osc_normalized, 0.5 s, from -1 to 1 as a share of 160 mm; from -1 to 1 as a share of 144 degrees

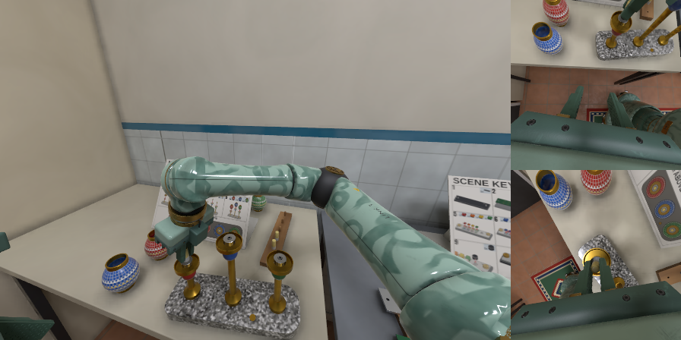R 546 -103 162, 25 10 -96, 39 -92 1, 14. L 482 97 181, 23 -45 -86, -89 -46 0, 45. Base. Head -36 20. Camera 200 -55 482, 76 -55 -34, -59 -81 0

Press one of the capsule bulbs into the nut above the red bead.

[-0.001, -0.001, -0.014, 0.000, 0.000, 0.000, 1.00, 0.000, 0.000, 0.000, 0.000, 0.000, 0.000, 0.18, 0.000, 0.000, 0.000, 0.000, 0.000]
